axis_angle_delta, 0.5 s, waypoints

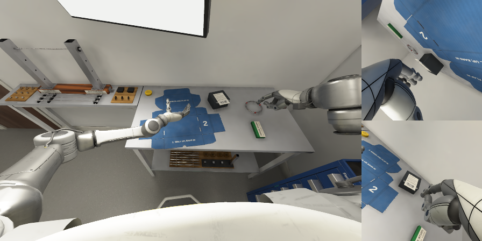R 438 -429 1070, 0 0 -100, 100 2 0, 0, tips 28 89 102, 31 119 131, 6 43 69, -10 40 65. L 651 -46 949, 97 -22 3, 20 92 34, 104, tips 9 10 133, 25 -112 135, 7 -113 135, -11 -113 131. Base. Head -6 53. Camera 128 -9 1490, 60 -6 -80, -11 -99 0

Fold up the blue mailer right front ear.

right position: 0.2 1.5 -3.5; rotation: 0.01 -0.01 1.00 9.5; thumb: 0.0 -0.3 0.0; index: 0.0 0.0 0.0; middle: 0.0 0.1 -0.1; ring: 0.0 0.0 -0.1
left position: -1.0 -0.3 -1.4; rotation: -0.43 0.71 0.56 21.3
base: 0.0 0.0 0.0
